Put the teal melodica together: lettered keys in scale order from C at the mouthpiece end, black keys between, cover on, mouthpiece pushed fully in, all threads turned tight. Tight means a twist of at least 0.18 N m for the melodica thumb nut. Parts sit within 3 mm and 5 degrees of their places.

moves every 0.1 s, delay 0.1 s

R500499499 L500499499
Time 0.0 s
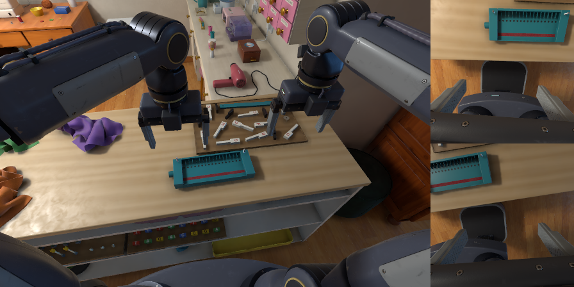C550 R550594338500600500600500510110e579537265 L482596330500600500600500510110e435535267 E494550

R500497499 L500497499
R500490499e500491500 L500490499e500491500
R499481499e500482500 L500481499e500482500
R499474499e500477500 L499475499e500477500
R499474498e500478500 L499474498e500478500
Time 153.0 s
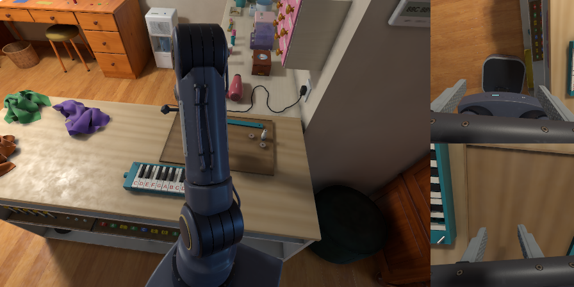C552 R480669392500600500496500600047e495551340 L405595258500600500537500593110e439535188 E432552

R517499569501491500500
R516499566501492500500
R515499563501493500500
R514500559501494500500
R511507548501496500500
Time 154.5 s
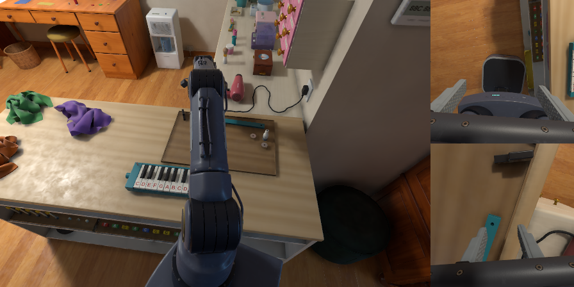C552 R490676439500600500478500597047e497589365 L404594258500600500537500593110e439535187 E432552

B552514500
B551514501
B542512501
B530508501
B514504500
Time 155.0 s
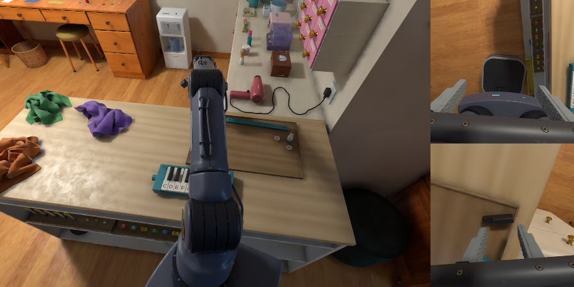C552 R492676439501600500478500597047e500589365 L405595258500600500537500593110e442535187 E432552

hold
hold
hold
hold
hold
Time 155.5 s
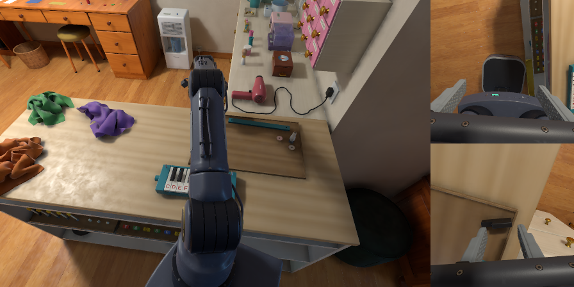C552 R491676439500600500478500597047e497589365 L405595258500600500537500593110e439535187 E432552

hold
hold
R503499498
R505500498
hold
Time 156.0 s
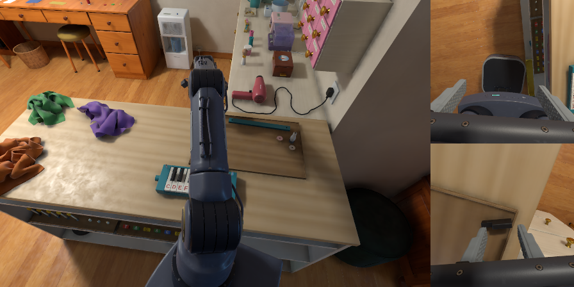C552 R492676439500600500478500597047e497589365 L405595258500600500537500593110e439535187 E432552

hold
hold
R500510499
R500520499
R500523499
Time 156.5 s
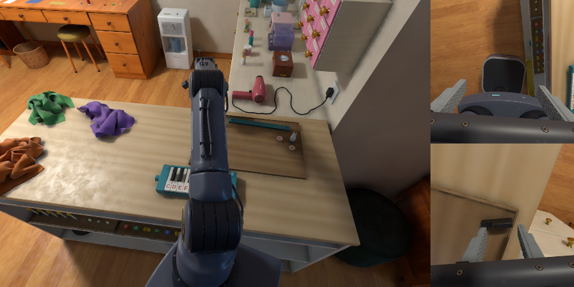C552 R492677439500600500478500597047e497590366 L405595258500600500537500593110e439535187 E432552

R500514500
R501507499
hold
hold
R500498499500501500460
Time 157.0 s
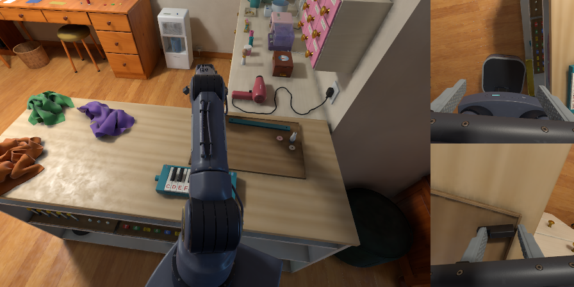C552 R492685439500600500478500597047e497594367 L405595258500600500537500593110e439535187 E432552

R500498499500501500460
R500499499500500500460
hold
R501499498500500501462
hold
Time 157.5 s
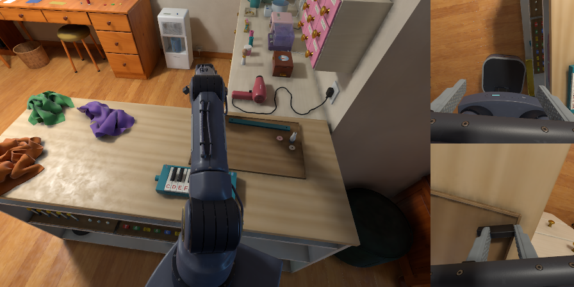C552 R492685439500600500478500598036e497594367 L405595258500600500537500593110e439535187 E432552

hold
R500499499
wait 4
R501484496500505500500
R502471489500513500500
R505469472500528500500
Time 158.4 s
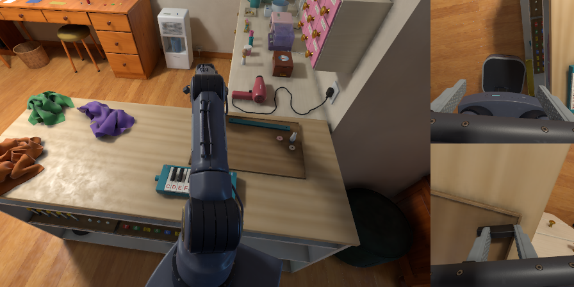C552 R492683438500600499481500598036e498593366 L405595258500600500537500593110e439535187 E432552

R507479455499542500500
R509488448498549500500
R509494449498551501500
R509498451498551501500
R508498453498551501500
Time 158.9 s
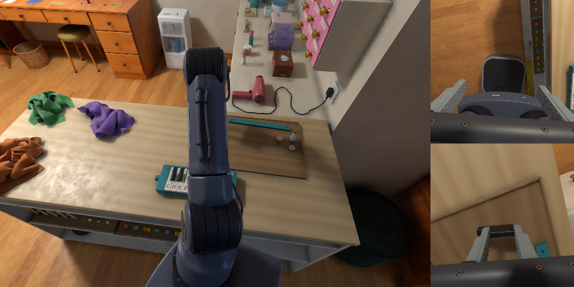C552 R496673418499600499550501587036e497568355 L405595258500600500537500593110e439535187 E432552

R508498454499551501500
R508497456499550501500
R508498455499551502500
R507498457500550502500
R507498457500550501500
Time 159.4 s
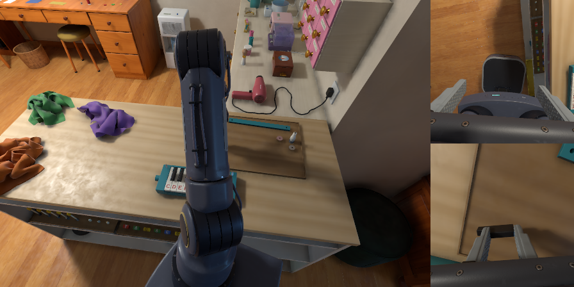C552 R500673395495600500599504513036e496555344 L405595258500600500537500593110e439535188 E432552

R507498456500551501500
R508498455500551502500
R509498455500551502500
R509497453501551501500
R510498451501551500500
